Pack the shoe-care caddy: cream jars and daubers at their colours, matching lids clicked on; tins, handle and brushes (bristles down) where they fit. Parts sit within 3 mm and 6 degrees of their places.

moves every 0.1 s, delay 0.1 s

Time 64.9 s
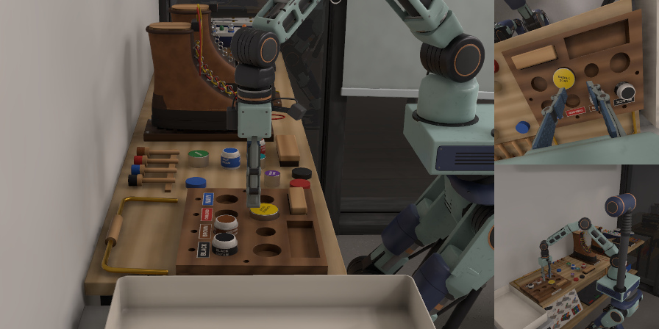C521 R505646592500600500502500400049e559533647

B500480500
B500474500
B500470500
B500468500
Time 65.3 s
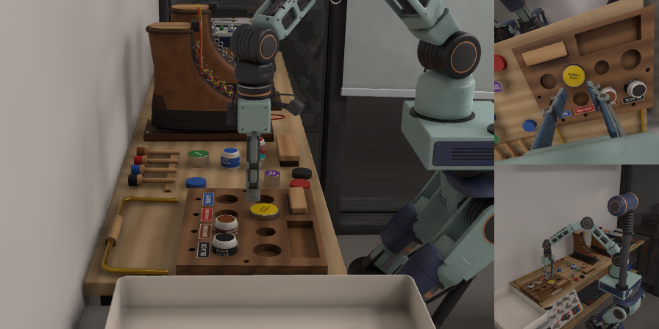C521 R505646600500600500502500400049e559533655

B500467500
B501468500
B501471500
B500475500
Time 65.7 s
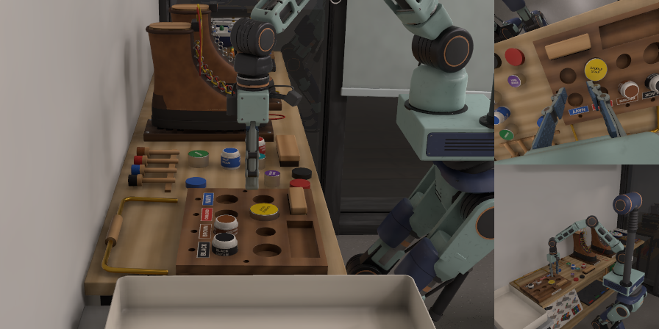C521 R504645615500600500502500400049e558533670

B500481500
B500487500
B500494500
hold
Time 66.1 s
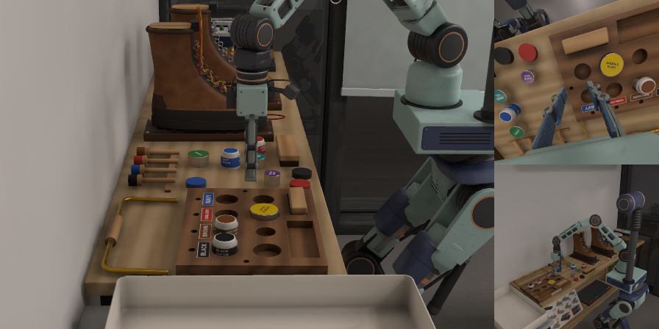C521 R504645624500600500502500400049e558533679

hold
hold
hold
R502500505
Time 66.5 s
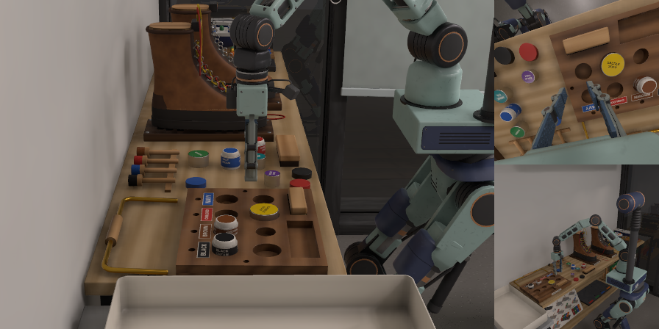C521 R504645624500600500502500400049e558533679

R505500512
R509500523
R513500532
R516500540
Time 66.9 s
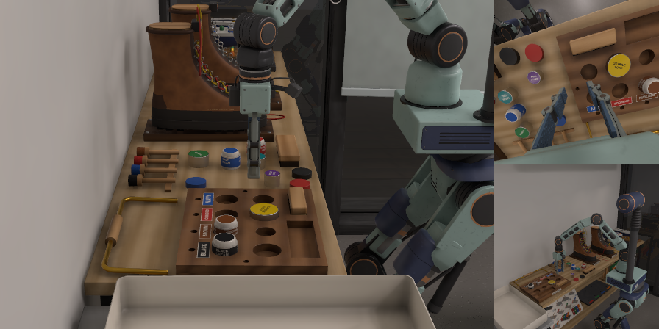C521 R506646629500600500502500400049e560530682

R517500543
R517502542
R515503536
R510505525
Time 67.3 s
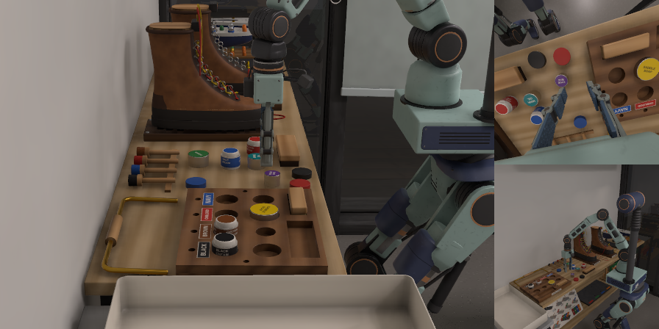C521 R513646648500600499502499400049e567522692

R506507515
hold
hold
R500500500
